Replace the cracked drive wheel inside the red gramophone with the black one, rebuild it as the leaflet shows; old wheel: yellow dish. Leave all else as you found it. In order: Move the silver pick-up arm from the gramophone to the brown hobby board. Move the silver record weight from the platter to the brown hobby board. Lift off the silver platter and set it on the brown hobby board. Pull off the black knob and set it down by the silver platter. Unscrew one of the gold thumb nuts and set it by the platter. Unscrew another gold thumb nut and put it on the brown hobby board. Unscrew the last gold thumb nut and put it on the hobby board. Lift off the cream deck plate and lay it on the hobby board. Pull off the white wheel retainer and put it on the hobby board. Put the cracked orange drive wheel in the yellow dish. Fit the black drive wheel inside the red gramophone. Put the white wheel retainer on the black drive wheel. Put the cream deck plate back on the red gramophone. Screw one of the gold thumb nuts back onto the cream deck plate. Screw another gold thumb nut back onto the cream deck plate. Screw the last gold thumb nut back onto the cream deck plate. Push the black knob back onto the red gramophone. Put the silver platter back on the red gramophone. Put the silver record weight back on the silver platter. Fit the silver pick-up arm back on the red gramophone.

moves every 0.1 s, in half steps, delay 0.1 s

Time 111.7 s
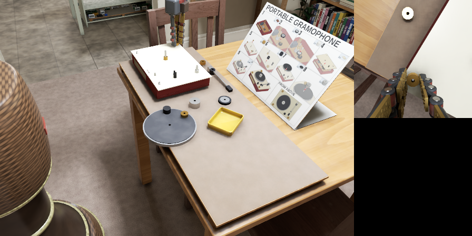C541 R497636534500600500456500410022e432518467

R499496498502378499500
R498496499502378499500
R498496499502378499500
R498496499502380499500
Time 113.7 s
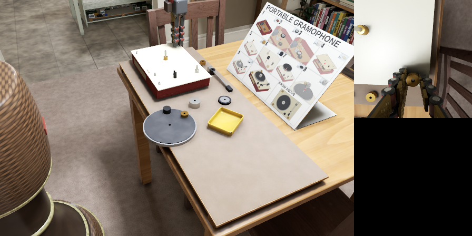C541 R497636534500600500450500586023e432518468

hold
hold
hold
hold
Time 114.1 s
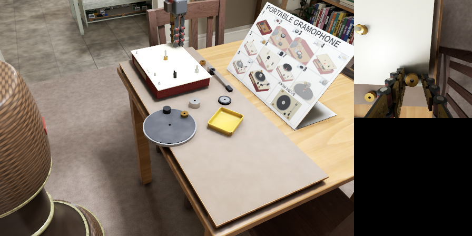C541 R497636534500600500450500587031e431518467

R499496496500550500500
R499496496500598500500
R499496498500618500500
R499496498500620500500
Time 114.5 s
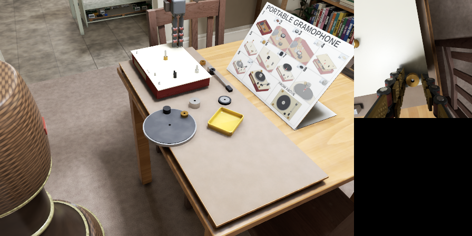C541 R497636534500600500483500599031e432517467

R499496498498620501500
R499496496498620501500
R499496496500620500500
R497496497500620500500
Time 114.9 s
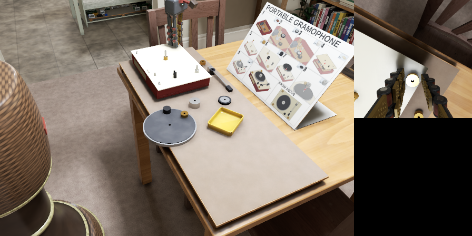C541 R497636534500600500565500576031e432518468

R499494496500620500500
R499494498500620500500
R499496498500622500500
R499496496500622500500
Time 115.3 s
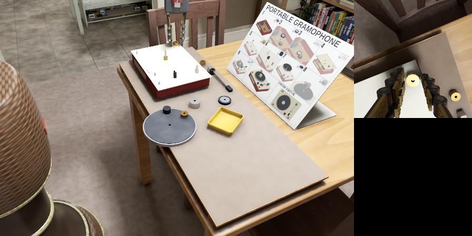C541 R497636534500600500600500498031e432518467

R499496496500620500500
R499494496500620500500
R497496497500620500500
R497496497500620500500
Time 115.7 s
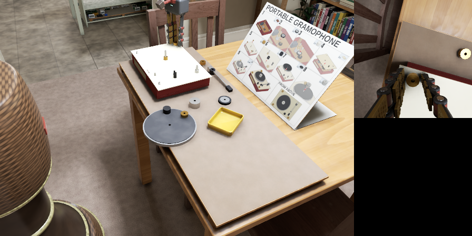C541 R498636534500600500561500421031e432518467

R497496497500620500500
R499496496500620500500
R499496496500620500500
R499496498500620500500
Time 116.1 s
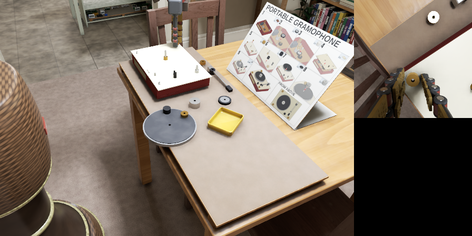C541 R497636534500600500477500403031e432517467

R498494499500620500500
R497496497500620500500
R497496497500620500500
R497496497500620500500
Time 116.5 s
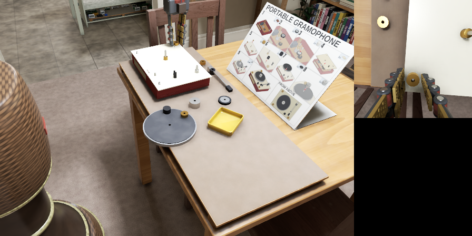C541 R497636534500600500406500466031e432518467

R499494498500620500500
R499496498500612500488
R499496498500572500500
R497496497
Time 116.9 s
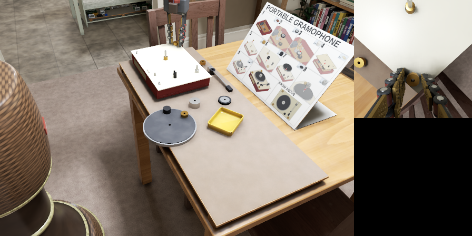C541 R497636534500600500408500540031e432518467

hold
hold
hold
R499496496500492500500
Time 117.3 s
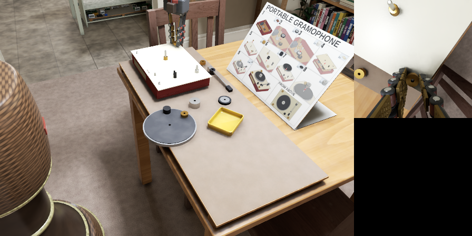C541 R497636534500600500414500550023e432518467

R499496496502452499495
R499496496502406499500
R499496496500384500500
R499496498499380498500
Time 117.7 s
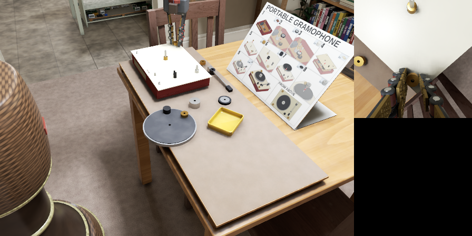C541 R497636534500600500402500518023e432517467

R499496498502380499500
R499496498502380499500
R499496498502380499500
R499494498500380500500
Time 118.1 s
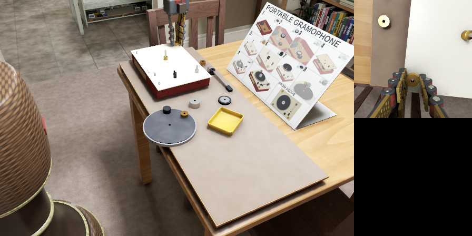C541 R497636534500600500431500427023e432518467

R499494498500380500500
R499494498502380499500
R499494498502378499500
R499496498502378499500
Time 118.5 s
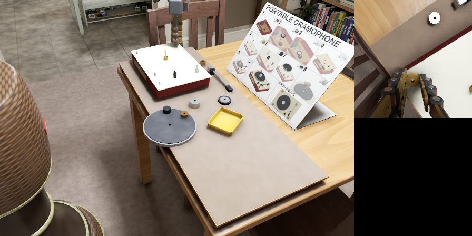C541 R497636534500600500502500400023e432518467

R498494499500380500500
R498494499500380500500
R498494499500380500500
R498494499502380499500
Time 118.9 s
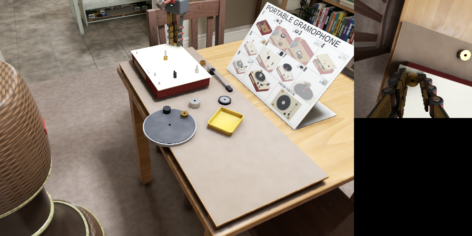C541 R498636534500600500585500448023e432518468

R498494499502380499500
R498496499500380500500
R498496499500380500500
R497494497500380500500
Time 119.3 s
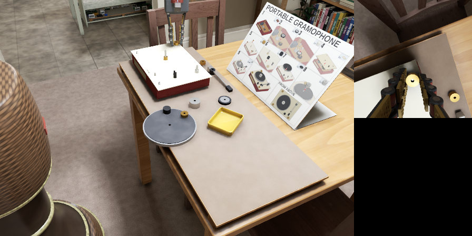C541 R498636534500600500595500533023e432518468

R497494497500380500500
R497494497500380500500
R497494497500380500500
R497496497500380500500
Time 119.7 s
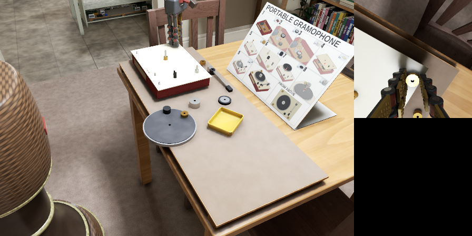C541 R497636534500600500545500589023e431517468

R497496497501378502500
R497496497501386502510
R499496496502428499508
hold
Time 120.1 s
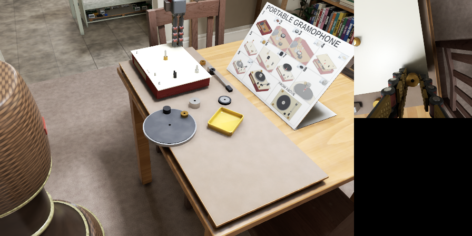C541 R497636534500600500454500589023e431517467

hold
hold
R499496496500500500500
hold
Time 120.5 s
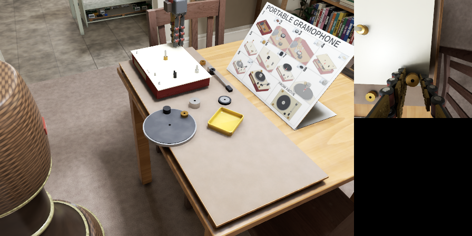C541 R497636534500600500450500587029e431517467

hold
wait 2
R498496499500550500500
R498496499500598500500
R499496498500618500500
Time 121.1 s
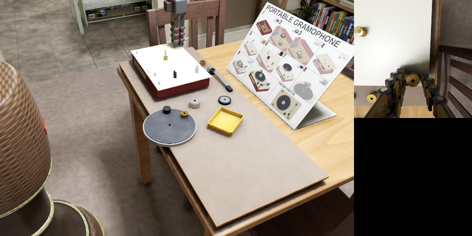C541 R497636534500600500472500596031e431517468

R499494498500620500500
R499494496500622500500
R499496496500620500500
R499496496500620500500
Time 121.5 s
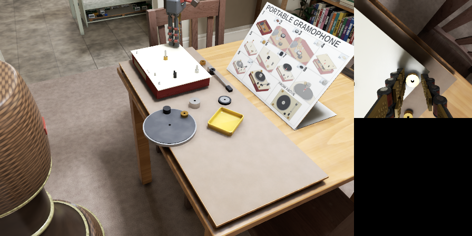C541 R497636534500600500557500582031e431517467

R499496498500620500500
R499496498500620500500
R499496496500620500500
R499496496500620500500
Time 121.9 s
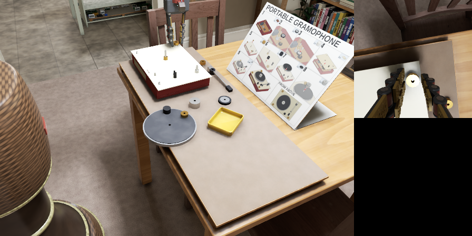C541 R497636534500600500598500519031e432517468

R499494496500620500500
R499496496500620500500
R499496496500620500500
R497496497500620500500
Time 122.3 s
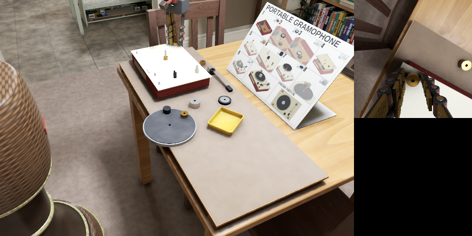C541 R498636534500600500570500428031e432517467

R497494497500620500500
R497496497500620500500
R499496496500620500500
R499496498500620500500
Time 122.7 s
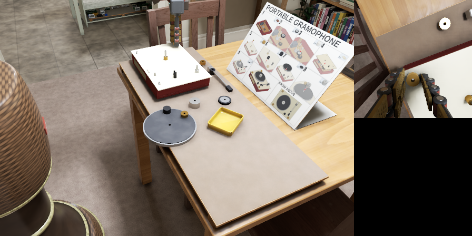C541 R497636534500600500499500400031e431517468

R499496498500620500500
R497496497500620500500
R497496497500622500500
R497496497502622499500
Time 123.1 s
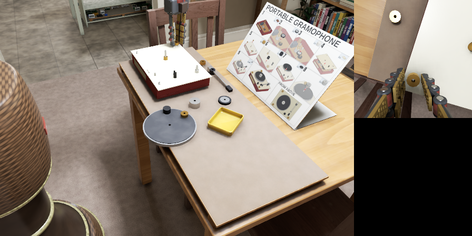C541 R497636534500600500416500446031e432518468

R497496497500620500500
R497494497500620500500
R499496498500612500488
R499496498500570500500
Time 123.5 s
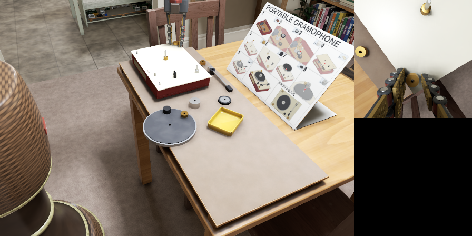C541 R497636534500600500405500531031e432517467

R499496498500526500500
hold
hold
hold
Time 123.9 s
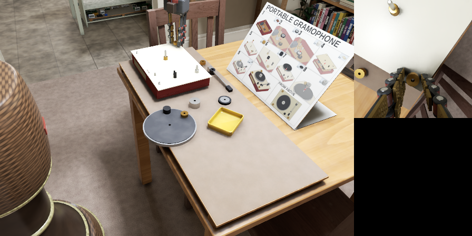C541 R497636534500600500414500551031e432517467

hold
hold
hold
hold
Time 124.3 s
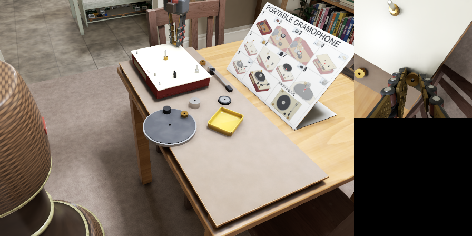C541 R497636534500600500414500550023e432517467

R499496496500492500495
R499496496500452500500
R499496496500406500500
R499496496502384499500
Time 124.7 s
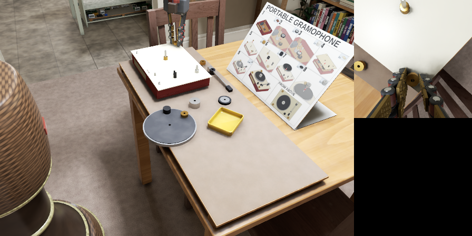C541 R497636534500600500402500518023e432518468

R499496496502380499500
R499496496502380499500
R499496496500380500500
R499496498502380499500
